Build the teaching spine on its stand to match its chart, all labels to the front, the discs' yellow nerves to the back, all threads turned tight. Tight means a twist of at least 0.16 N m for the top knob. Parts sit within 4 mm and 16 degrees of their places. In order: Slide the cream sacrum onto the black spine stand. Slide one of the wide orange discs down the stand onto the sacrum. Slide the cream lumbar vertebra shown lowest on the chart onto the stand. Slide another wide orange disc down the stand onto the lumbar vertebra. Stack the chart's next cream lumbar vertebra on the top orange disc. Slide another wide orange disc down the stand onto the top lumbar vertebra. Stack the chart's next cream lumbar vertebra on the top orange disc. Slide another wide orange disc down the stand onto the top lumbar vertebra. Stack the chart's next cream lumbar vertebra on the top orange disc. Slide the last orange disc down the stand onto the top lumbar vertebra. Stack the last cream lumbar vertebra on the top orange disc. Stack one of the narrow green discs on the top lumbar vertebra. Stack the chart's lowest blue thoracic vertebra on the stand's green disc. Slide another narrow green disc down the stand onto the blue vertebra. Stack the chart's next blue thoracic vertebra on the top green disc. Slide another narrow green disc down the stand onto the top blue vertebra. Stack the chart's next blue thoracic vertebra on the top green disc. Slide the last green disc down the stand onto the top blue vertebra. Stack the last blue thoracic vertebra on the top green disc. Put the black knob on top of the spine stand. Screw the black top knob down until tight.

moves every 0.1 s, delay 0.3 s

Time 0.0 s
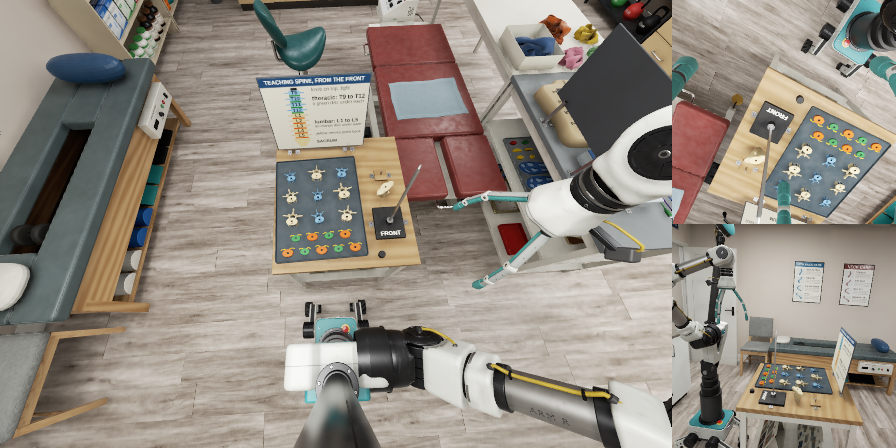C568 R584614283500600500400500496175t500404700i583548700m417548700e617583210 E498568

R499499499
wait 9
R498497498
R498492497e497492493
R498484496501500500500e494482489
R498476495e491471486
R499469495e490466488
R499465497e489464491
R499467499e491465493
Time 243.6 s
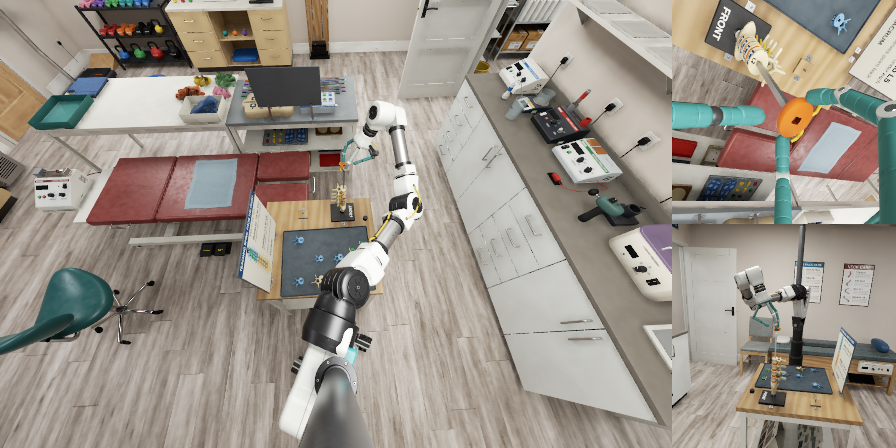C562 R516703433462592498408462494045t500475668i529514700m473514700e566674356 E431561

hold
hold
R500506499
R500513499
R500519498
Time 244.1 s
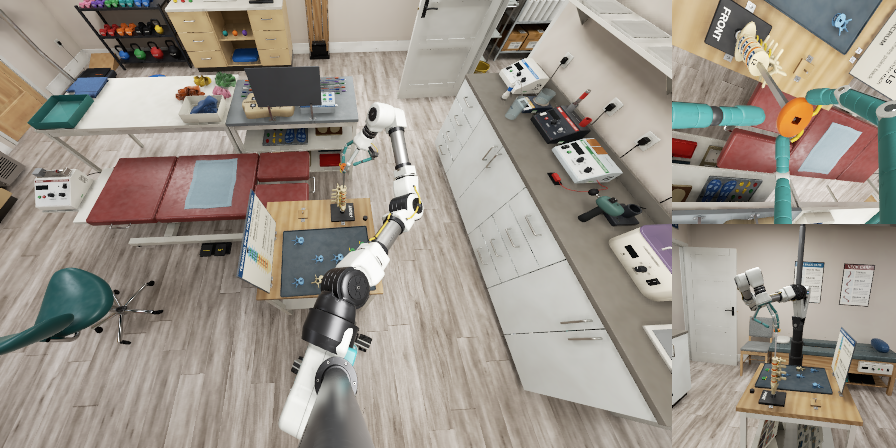C562 R516705433462592498408462494045t500475668i529514700m473514700e567675355 E431561

R499522498
R499529498
R499538498
R499550498
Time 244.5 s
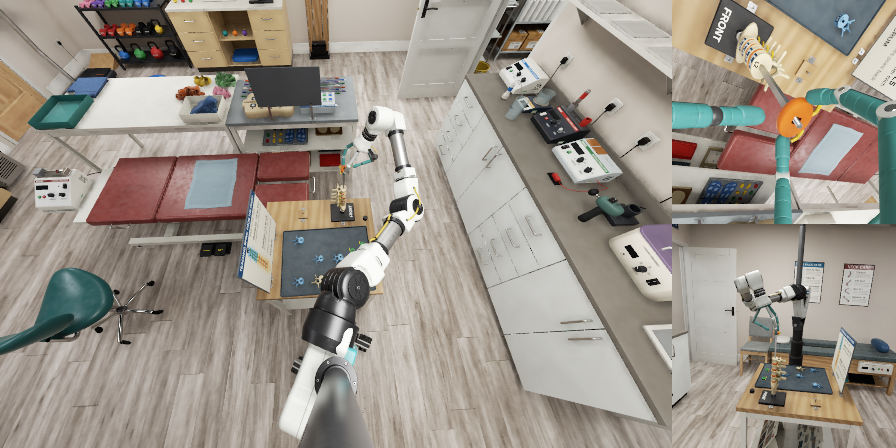C562 R516709433462592498408462494045t500475668i529514700m473514700e567676354 E431561

R499559499
R499560499
R500555499
R499543498
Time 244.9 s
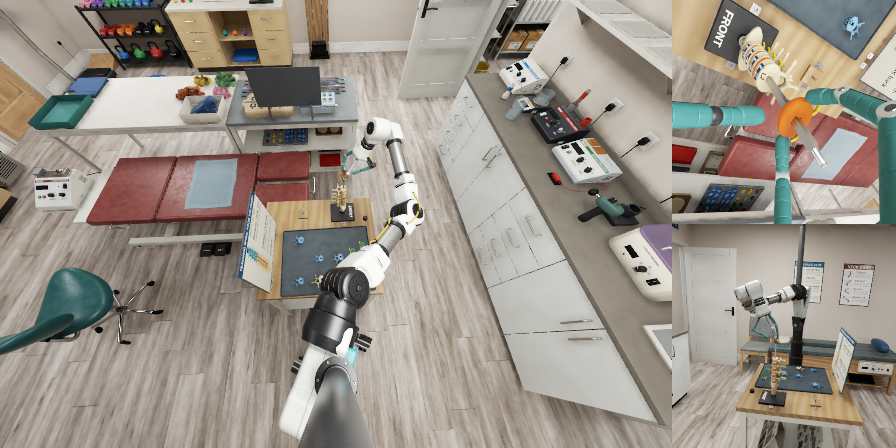C562 R516722433462592498408462494045t500475668i529514700m473513700e569681352 E431561

R500532498
R499518498
hold
hold
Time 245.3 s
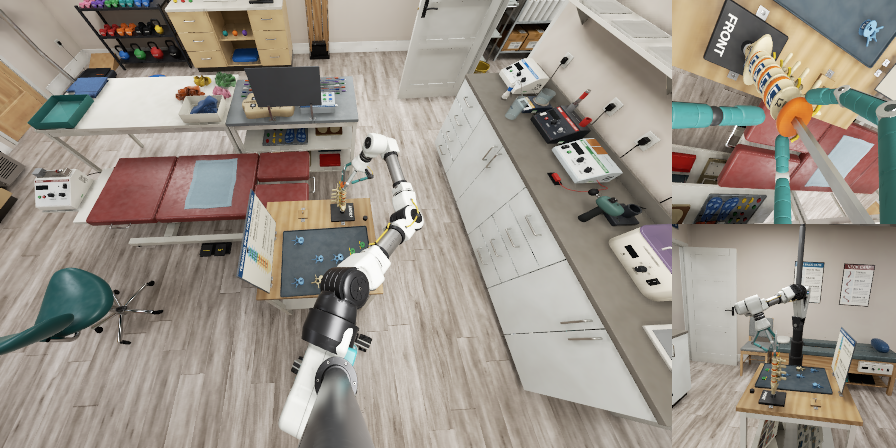C562 R516739433462592498408461494045t500475668i529514700m473513700e569687349 E431561

hold
hold
Ri505503500m495503500
hold
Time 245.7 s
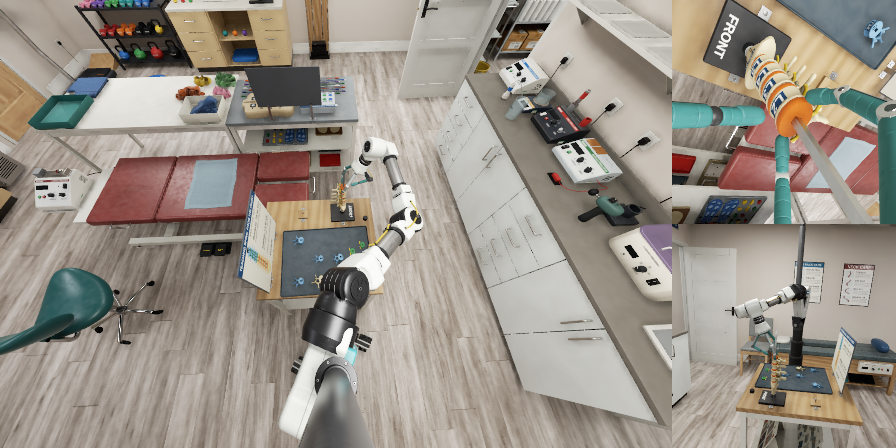C562 R516743433461592498408461494045t500475668i529514700m473513700e570689348 E431561

Ri505503500m495503500
Ri502502500m496503500
Rm498502500
Ri499501500m499502500
hold
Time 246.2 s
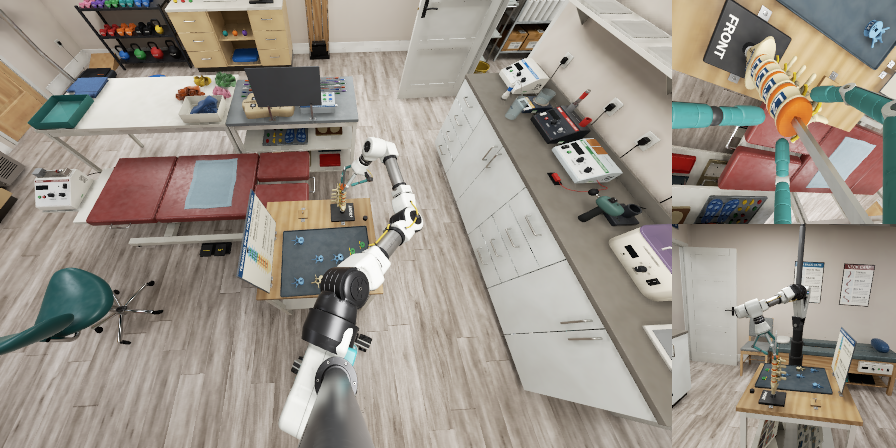C562 R516743433461592498408461494053t500475668i534517700m468517700e570689348 E431561

Rm500501500
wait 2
R509497499i500501500
R519496499
R531495495
R537494488
R534496471
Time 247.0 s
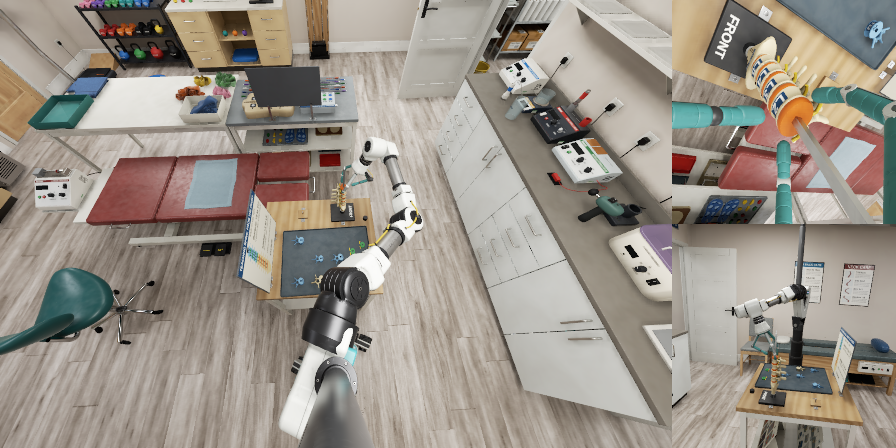C562 R518743433462592498408462494054t500475668i533519700m467519700e570689348 E431561

R527499454
R516504440e527523454
R506508433
R496514432500498500500
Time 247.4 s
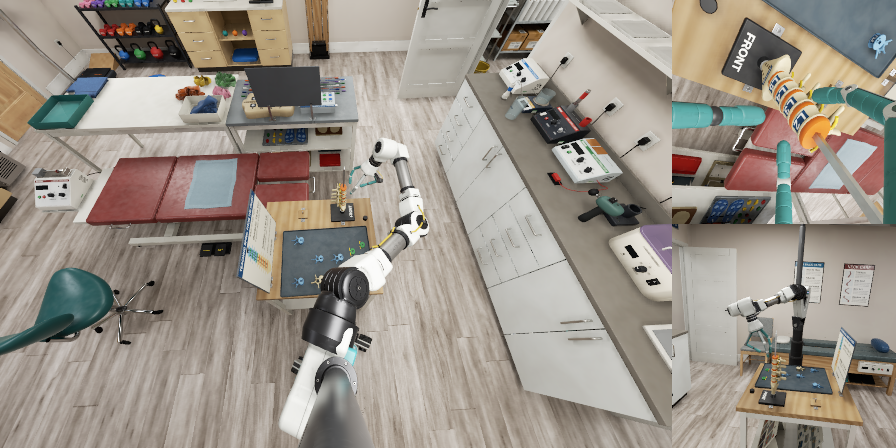C562 R528742428461592498408461494054t500475668i533519700m467519700e574689343 E431561

R487520434499497500500
R479526438499496500500
R473530442499495500500
R470533444499495500500
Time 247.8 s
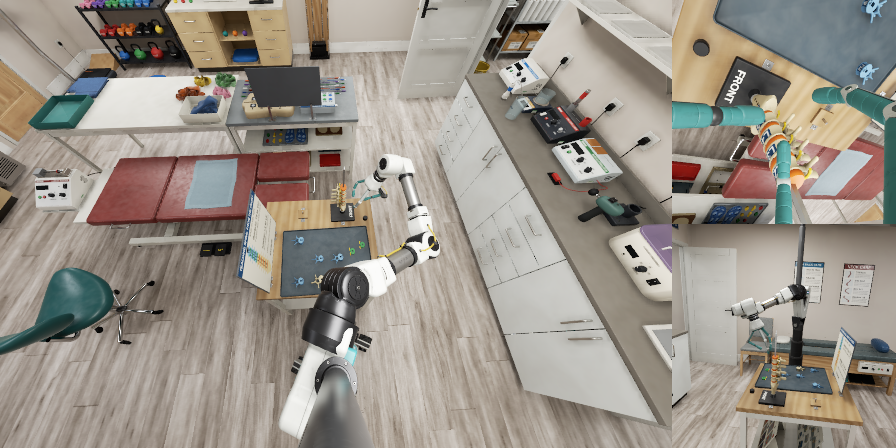C562 R531745408462592499408462493054t500475668i533519700m467519700e584697327 E431561

R469533445499494500500e499523468
R469534445499494500500
R468533445499494501500
R468533445499495501500
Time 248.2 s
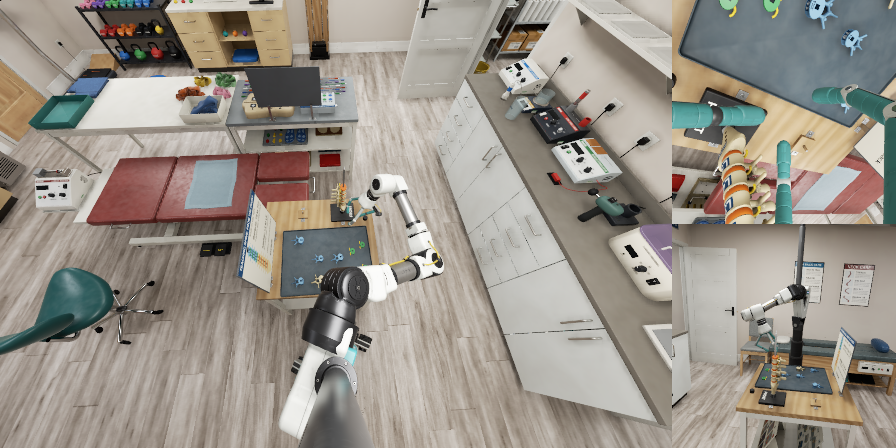C562 R523755390463593497408462489054t500475668i533519700m467519700e587704313 E431561

R468533445499495501500
R468534445499495500500
R468534445500495500500
R468534446500495500500
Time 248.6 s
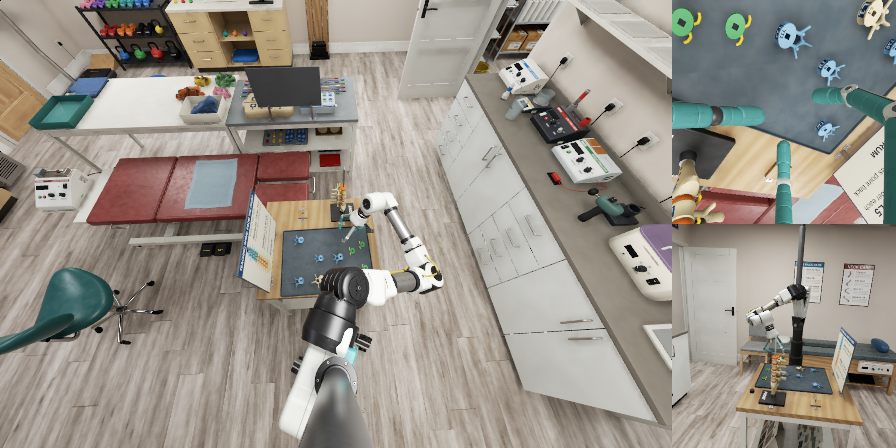C562 R514766372463593494409462483054t500475668i533519700m467519700e587710301 E431561

R468533445500494500500
R468533445499494500500e489516472
R468533446499495500500
R469532448499495500500
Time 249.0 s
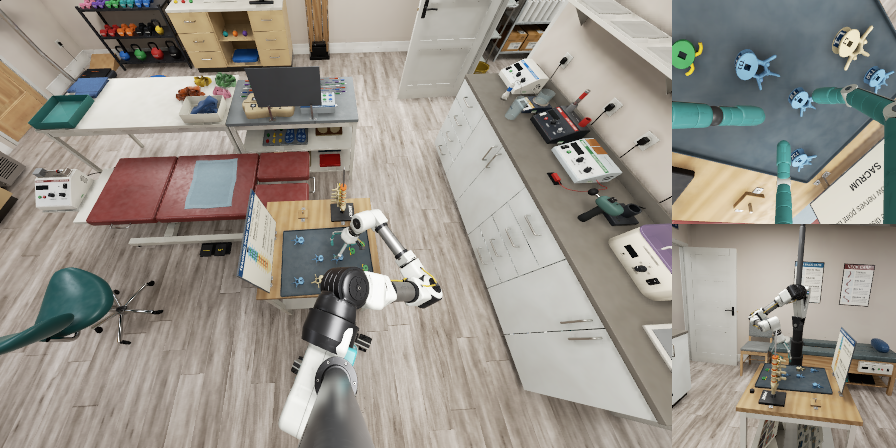C562 R504777354463593492410462478054t500475668i533519700m467519700e586715291 E431561

R472530451500495500500
R476525458
R481519467500497500500
R487512479
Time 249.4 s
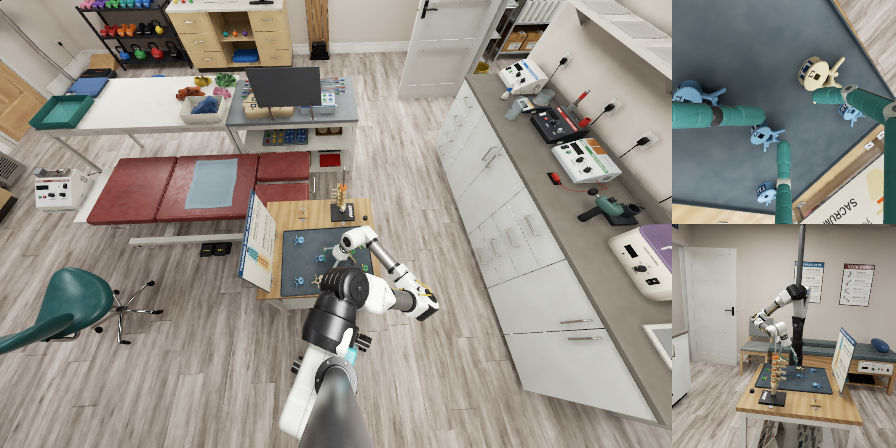C562 R494788337464593489411462473054t500475668i533519700m467519700e582720281 E431561

hold
hold
hold
hold
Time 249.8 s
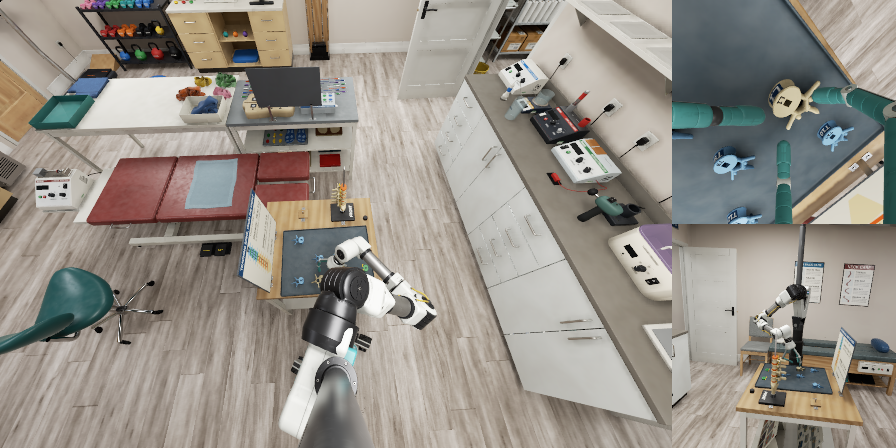C562 R489795327464593488412462470054t500475668i533519700m467519700e580723275 E431561

hold
hold
R499500500
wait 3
R499507500
R499515500
R499522499
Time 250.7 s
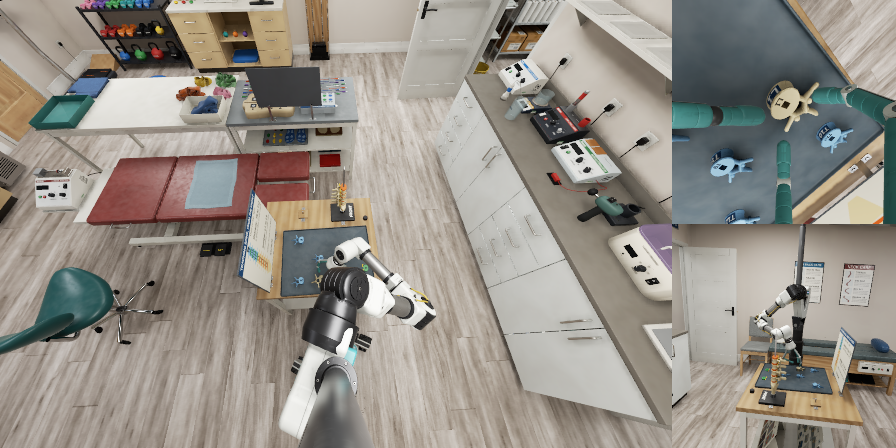C562 R489795327464593488412462470054t500475668i533519700m467519700e580723274 E431561

R499524499
R500522499
R500518499
R500512499
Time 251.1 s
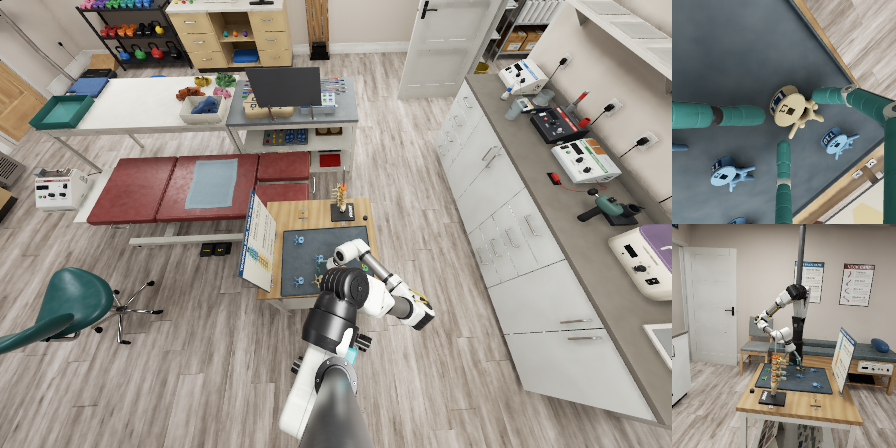C562 R489800327464593488412462470054t500475668i533519700m467519700e579724274 E431561

hold
hold
hold
hold
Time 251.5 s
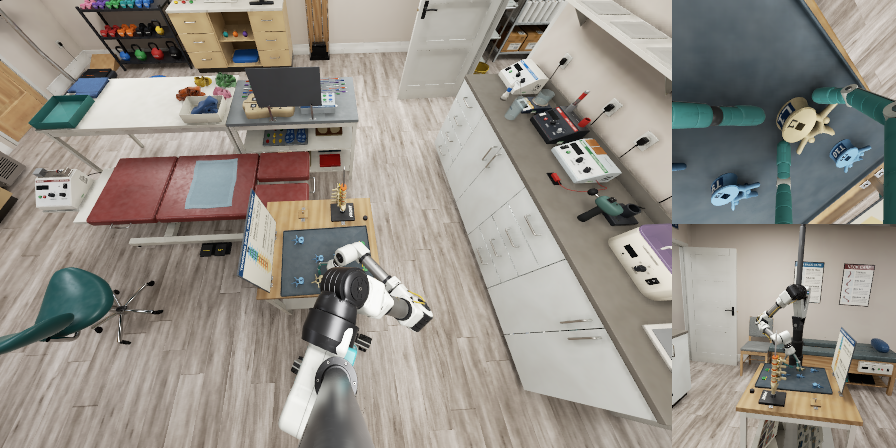C562 R489806327464593488412462470054t500475668i533519700m467519700e577725273 E431561

Ri490494500m510495500
hold
Ri490494500m510495500
Ri491495499m509495499
Ri487494498m512494498
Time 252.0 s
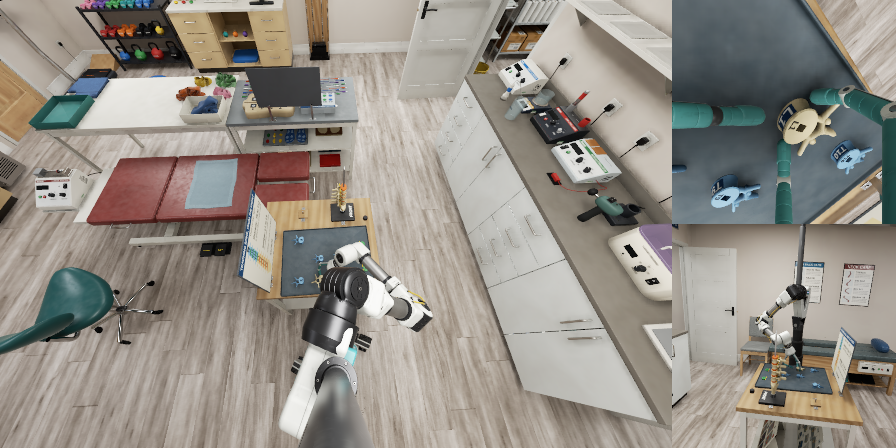C562 R489806327464593488412462470047t500475668i528516700m472516700e577725273 E431561

R499500500i485494496m514494497
Ri484496496m516495496
Ri482498496m517498496
Ri481501496m518499496
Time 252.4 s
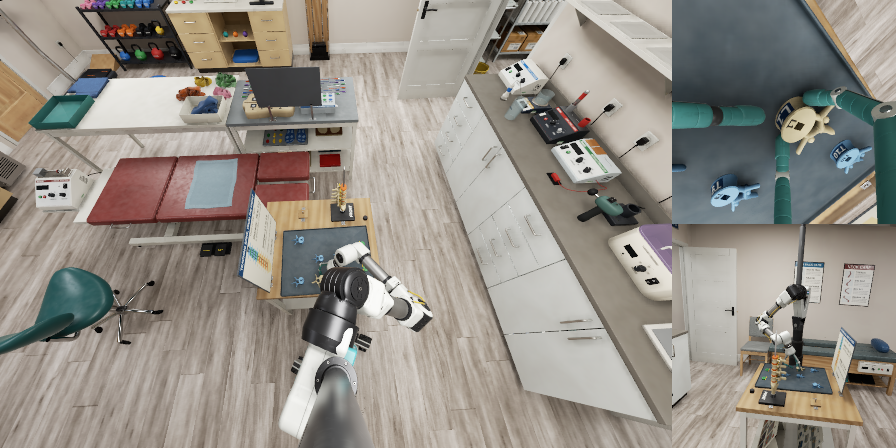C562 R489806327464593488412462470042t500475668i526512701m474513700e577725273 E431561

hold
hold
R499489499
R499478500
R500461504
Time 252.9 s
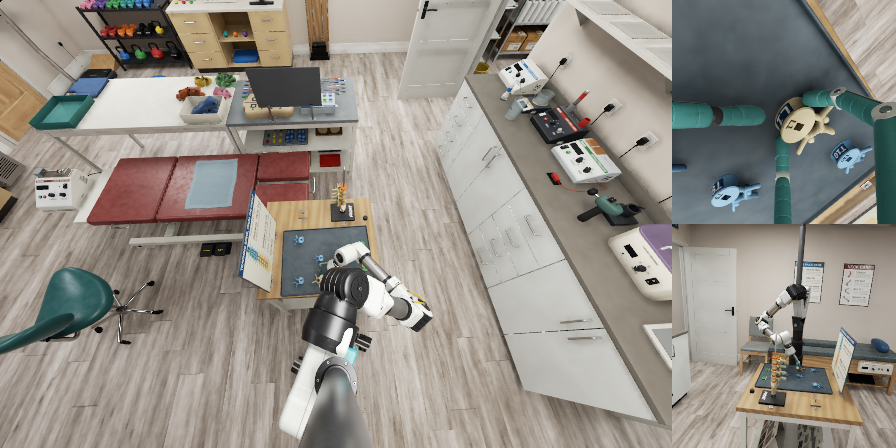C562 R489806327464593488412462470042t500475668i525513700m474513700e577725273 E431561

R502449510500501500500
R506442522500502499500
R509441532
R511441540500503500500
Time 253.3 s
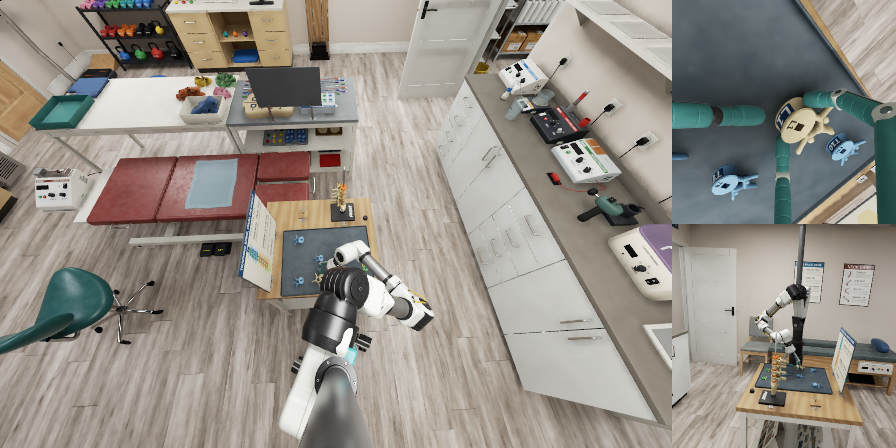C562 R489801328464593488412462470042t500475668i525514700m473514700e579724274 E431561

R512443544500503500500
R512443546500504500500
R512444547500504500500
R512444547500504500500
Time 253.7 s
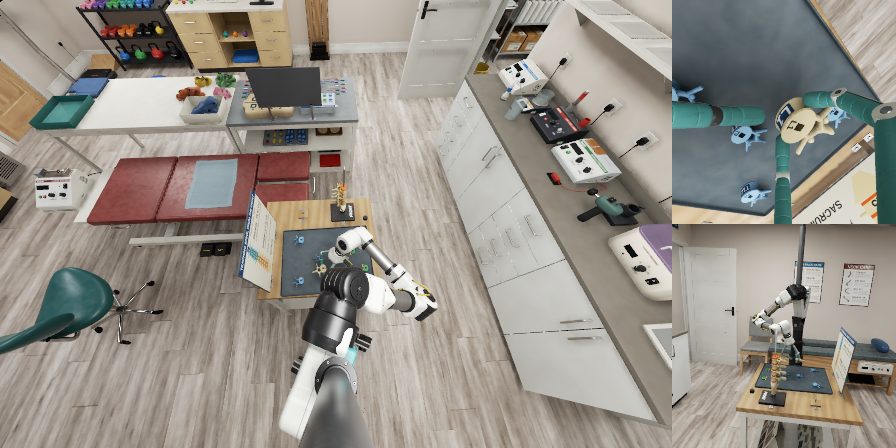C562 R492782337465593489411463472042t500475668i525514700m473514700e582721283 E431561

R513444547500504500500
R513444547500503500500
R513444547500503500500
R513444547500504500500
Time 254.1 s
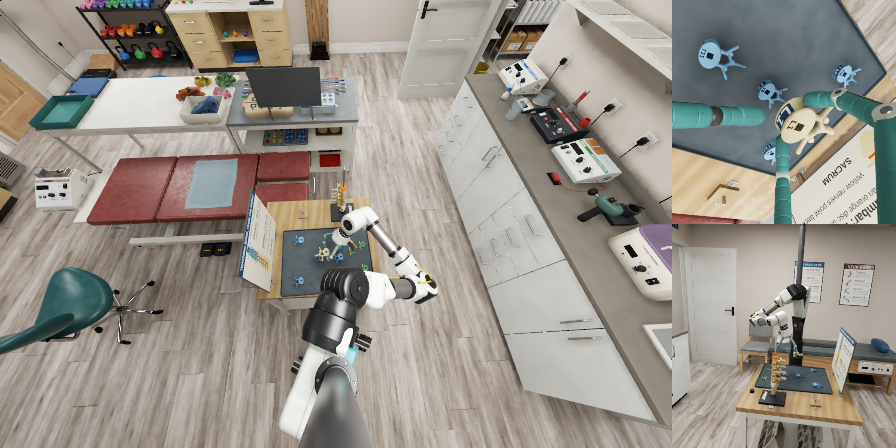C562 R496764352464593490410463476042t500475668i525514700m473514700e584717297 E431561

R513444547500504500500
R513444546500504500500
R512444546501504500500
R512444546501504500500
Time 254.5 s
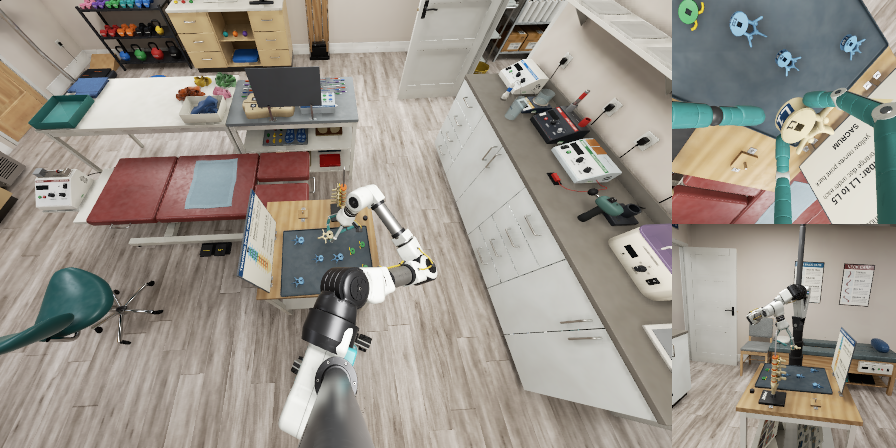C562 R500747367463593491410462480042t500475668i525514700m473514700e584711312 E431561

R512443546501504500500
R513443547500504500500
R513444547500504499500
R513446548500504499500
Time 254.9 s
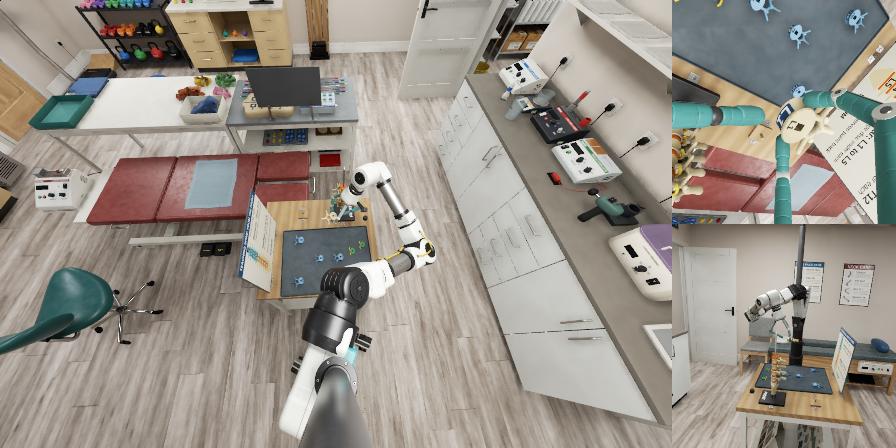C562 R505729383463593493409462484042t500475668i525514700m473514700e582702325 E431561

R513448550501504499500
R513455555501504500500
R514464559501504500500
R513477562
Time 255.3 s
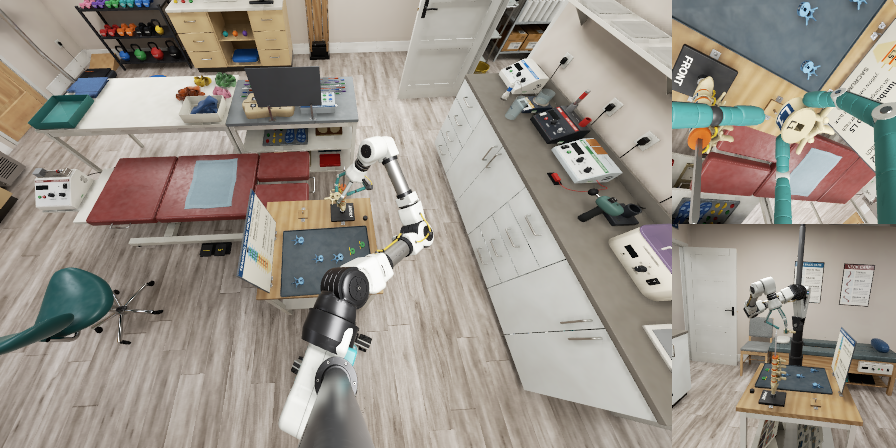C562 R509711398463593494408462488042t500475668i525514700m473514700e578691339 E431561

R513487561501503499500
R510495552501503499500
R508498540501503499500
R505499524
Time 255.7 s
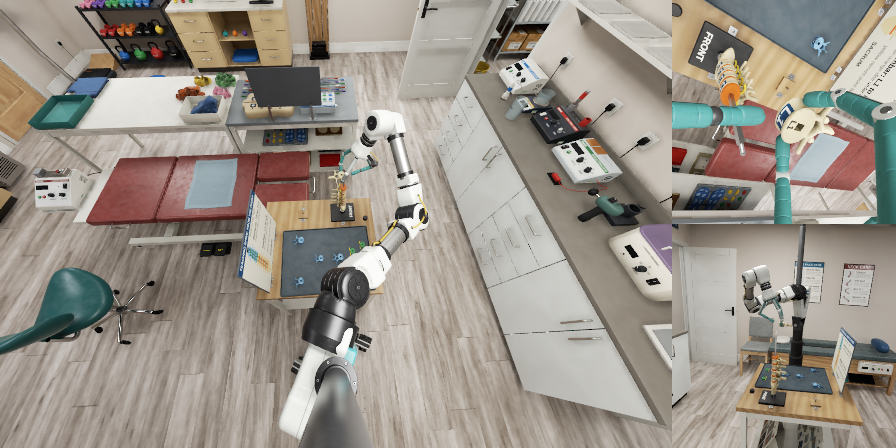C562 R514699417462592496408462492043t500475668i525514700m473514700e572679350 E431561

hold
hold
hold
hold
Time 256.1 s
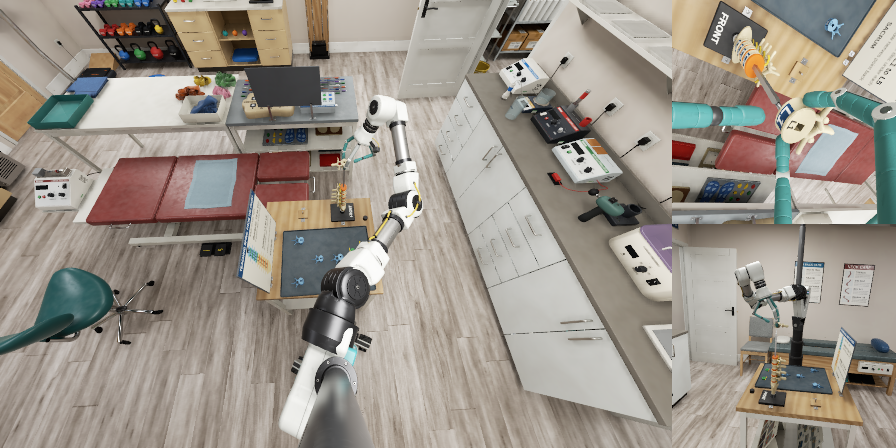C562 R517698432462593496408462494042t500475668i525514700m473514700e565672357 E431561

hold
R499499498
hold
R499499497
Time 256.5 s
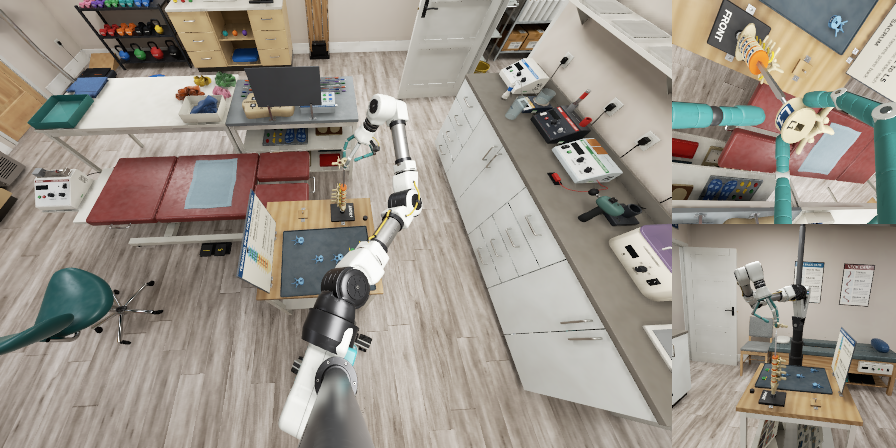C562 R517698433463593497407463494042t500475668i525514700m473514700e565671357 E431561

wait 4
R499500498
R499503498501501501500
R499505498
R499506497
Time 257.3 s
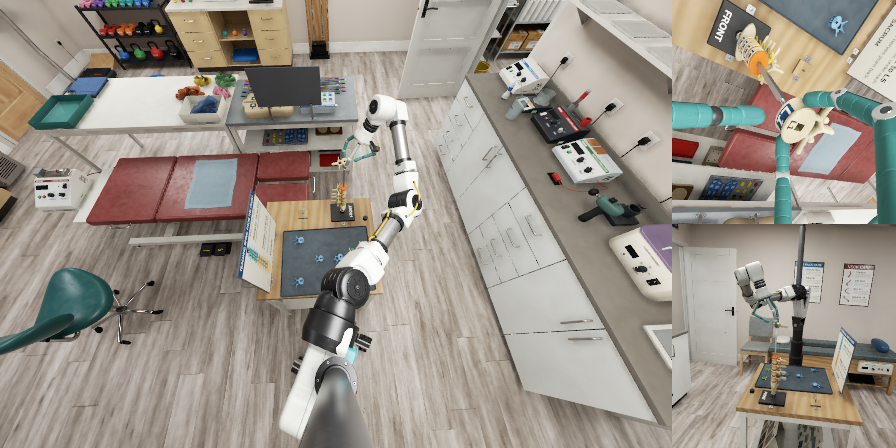C562 R517698433463593497407463494042t500475668i525514700m473514700e565672357 E431561

R498506497
R498506497500500501500
R499506498
R500507498
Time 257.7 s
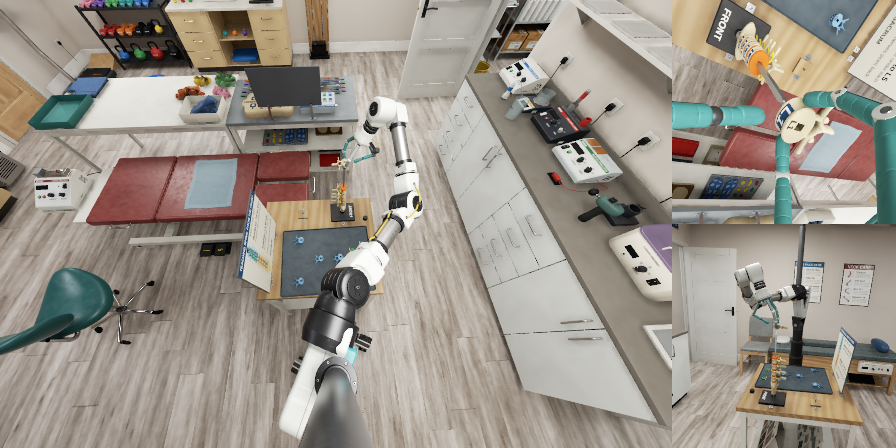C562 R517699433462593498408462495042t500475668i525514700m473514700e566673356 E431561

R500506499
R499505498
hold
R499500498
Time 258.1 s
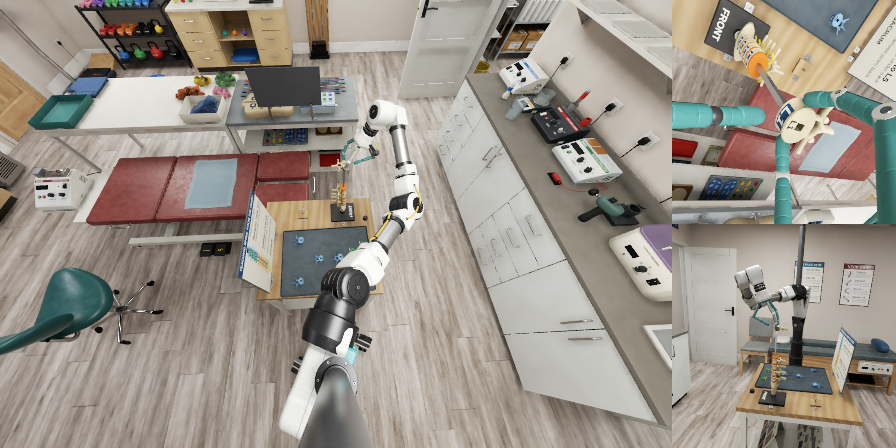C562 R517702432461592498408461495042t500475668i525514700m473514700e567674355 E431561

hold
hold
hold
R499505498
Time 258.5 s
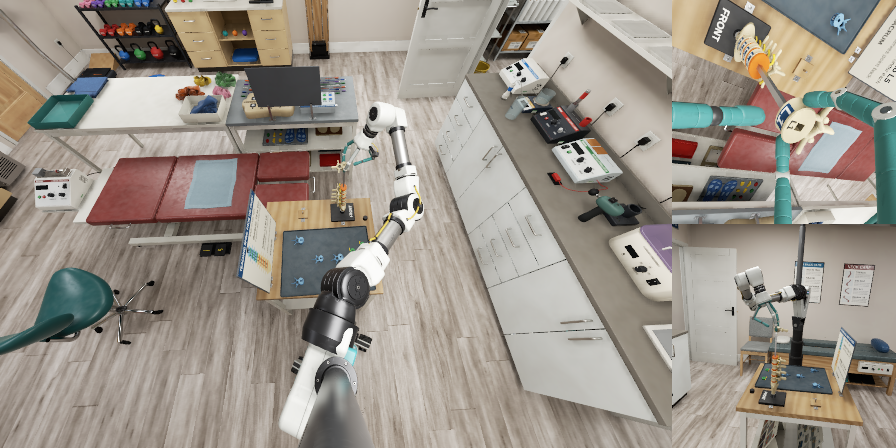C562 R516703432461592498408461495042t500475668i525514700m473514700e567675355 E431561

R499512498
R500518498
R500521499
R499527499
R499534498
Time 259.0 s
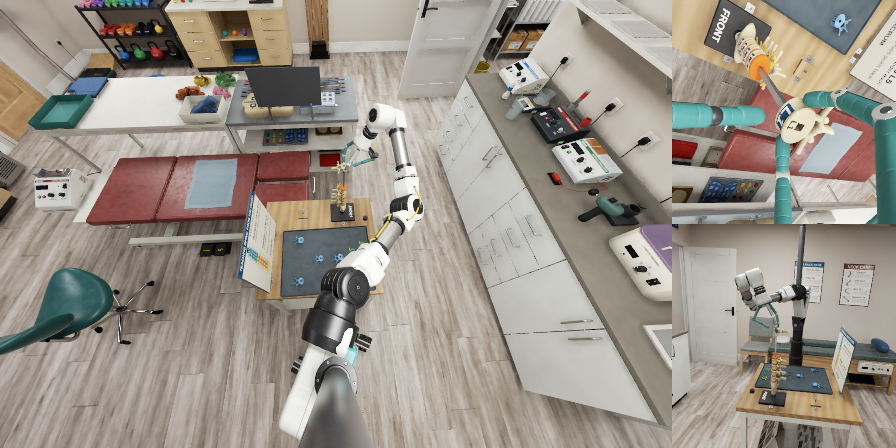C562 R516706432461592498408461495042t500475668i525514700m473514700e567676355 E431561

R499546498
R499554498
R499556498
R499552498
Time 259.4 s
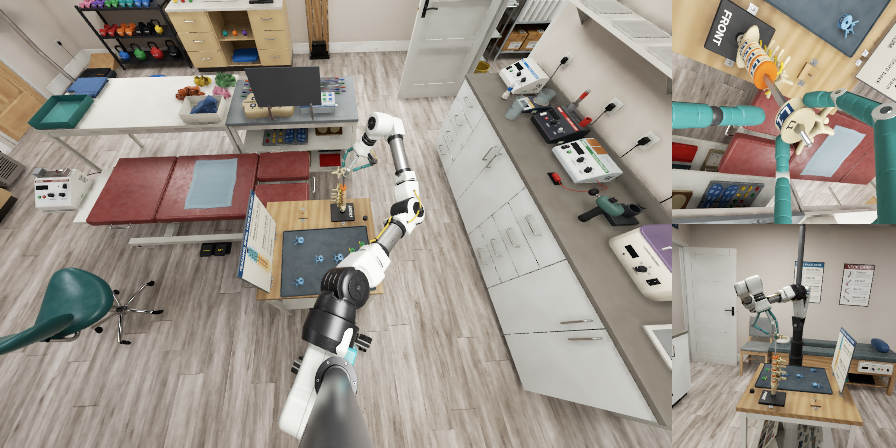C562 R517715432461592498408461495043t500475668i525514700m473514700e569679353 E431561

R499541498
R499530498
R499516498
R499507498
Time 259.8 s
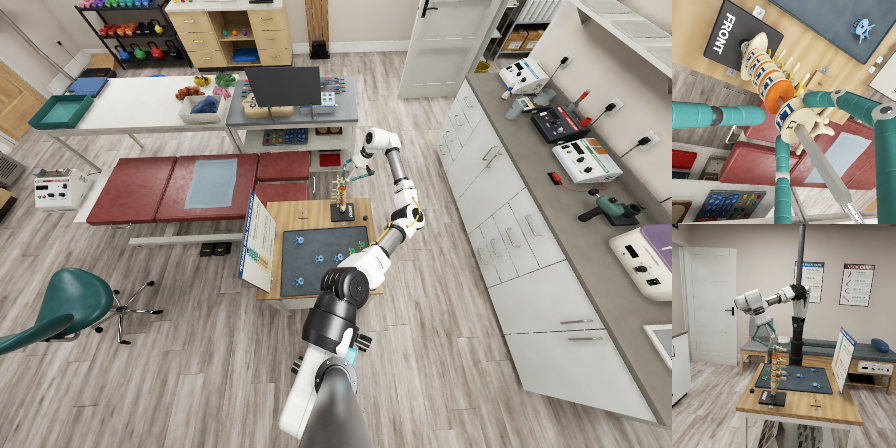C562 R516733432461592498408461495043t500475668i525514700m473514700e570685349 E431561

hold
hold
hold
Ri510506500m490506500
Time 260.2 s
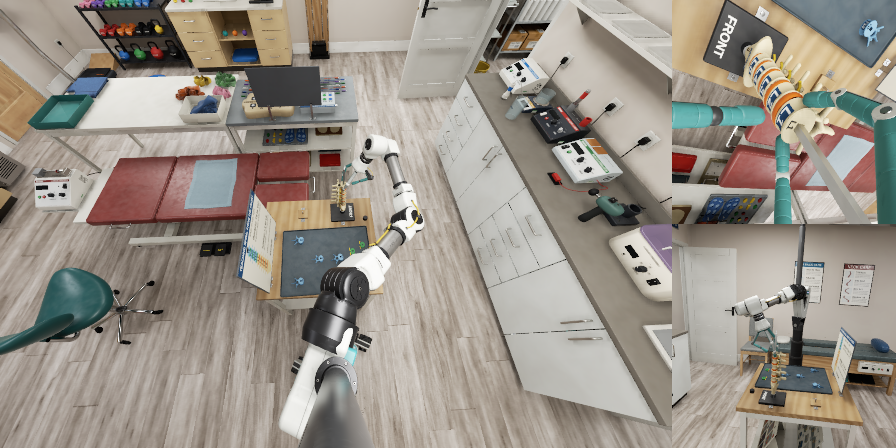C562 R516739432461592498408461495043t500475668i525514700m473514700e570688348 E431561

hold
Ri511506500m489506500
R499499499i506503500m495503500
R499499499i501500500m502500500
Ri498499499m504499499
Rm504499499
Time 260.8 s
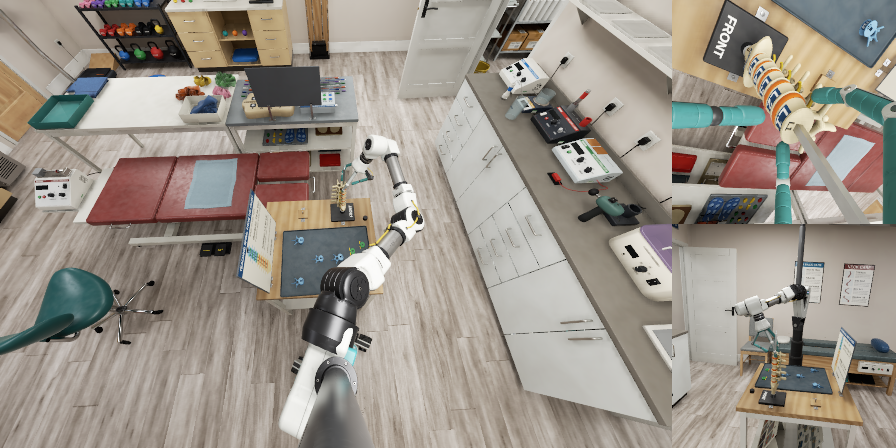C562 R516739432461592498408461495057t500475668i534519700m464519700e570688348 E431561

Ri498499500
Rm501500500
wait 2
R507497499
R515496499
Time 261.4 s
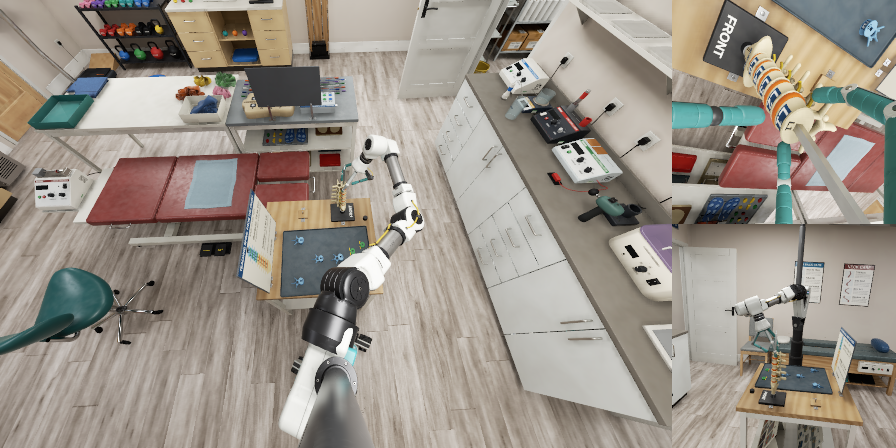C562 R516739432461592498408461495054t500475668i533519700m467519699e570688348 E431561

R526495497
R533495493
R533496482
R529497473
R519498474
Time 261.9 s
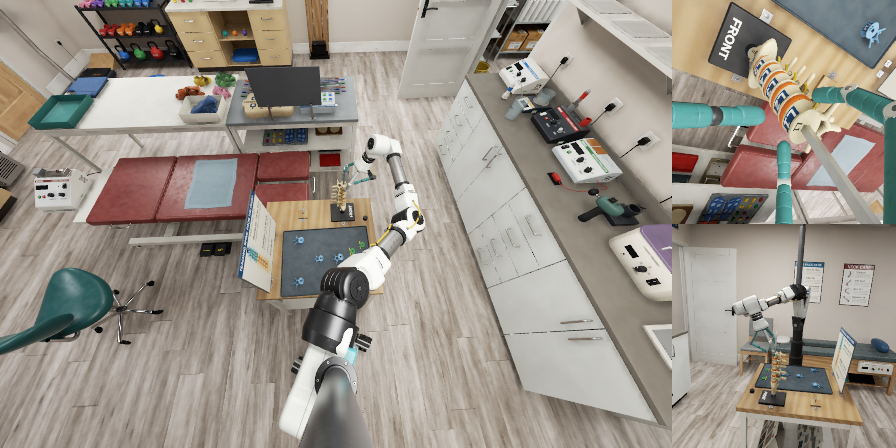C562 R520739432461592498408461495054t500475668i533519700m467519699e571687347 E431561

hold
hold
hold
hold
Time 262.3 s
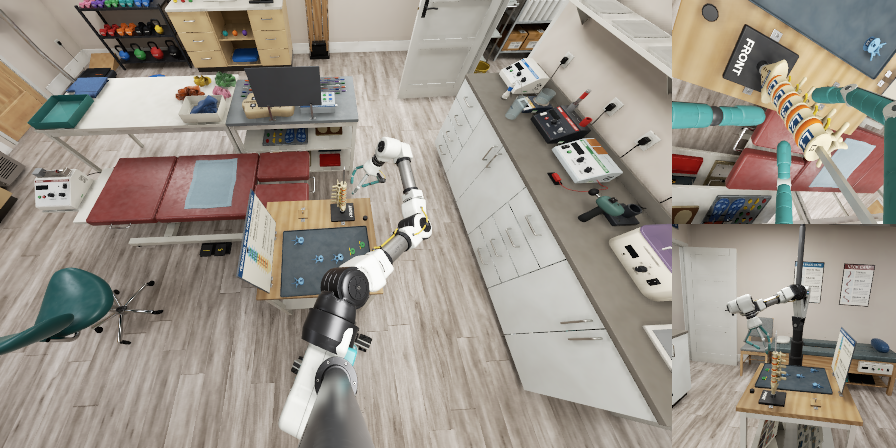C562 R530738426461592499408461495054t500475668i533519700m467519699e577689340 E431561

hold
R501500484503494500500t500495500i501501493m499501493
R503501468506486500500i496498478m504498478
R505505452510477499500i493497470m507496470
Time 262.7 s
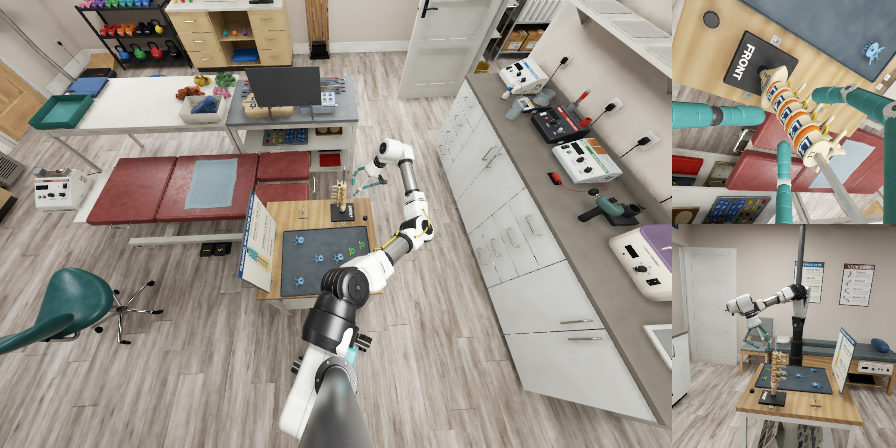C562 R531738425461592498408461495054t500475668i533519700m467519699e578689339 E431561

R506509446512470499500t500503498i498499507m502499507
R505517452512465497500t500499500i504502506m496502506e514514468
R504523463511463495500t500500499i500499496m500500496
R502528474511462493500t500505498i489493483m512493483
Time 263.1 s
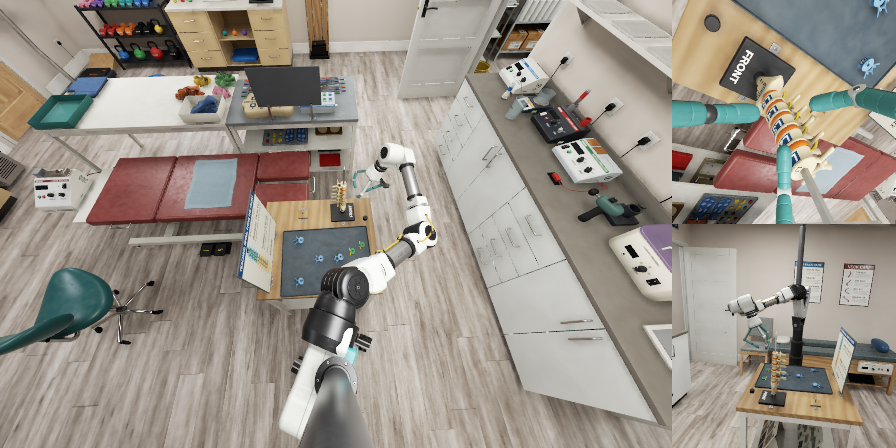C562 R532739418462592499409462482048t500471668i527516678m473516678e582692333 E431561

R502530480511462492500t500512494i482490485m518490485e498512492
R501531482511462491500t500513494i483490491m517490491e497514491
R501531483512463490500t500493503i507504494m493504494
R501532483513463490500t500493506i510506498m490505498e500512487
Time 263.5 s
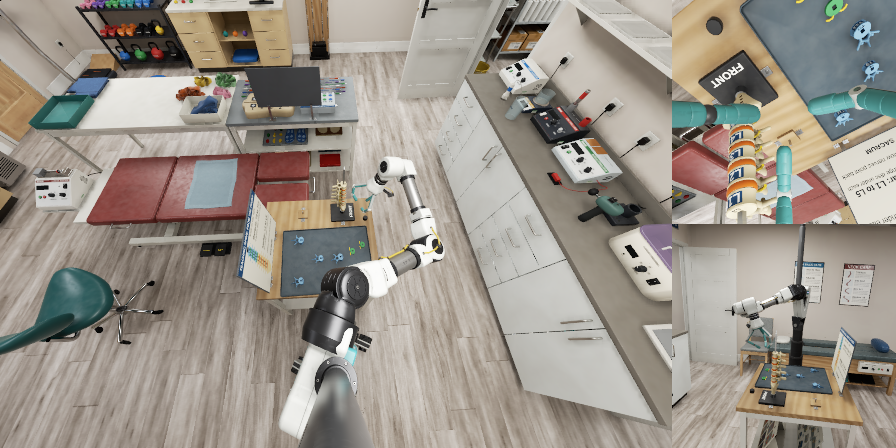C562 R534745405467594497423471443044t500473666i525514676m475514676e587695323 E431561

R501532482513463489500t500489505i513508500m486508500e500515483
R501532481513463489500e497522479
R501531481513463489500i503502500e497522477
R501531482512463490500e495524475
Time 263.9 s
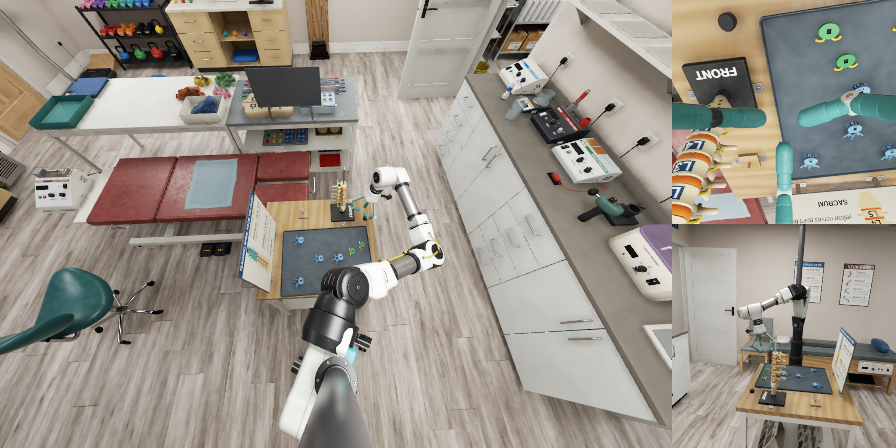C562 R536756400478598499451488413036t500474666i521512667m480512667e587699318 E431561

R502531483510462492500e496521475
R502530484507461493500e497514480
R503529484504460494500e495514484
R503528485502459495500e497509489
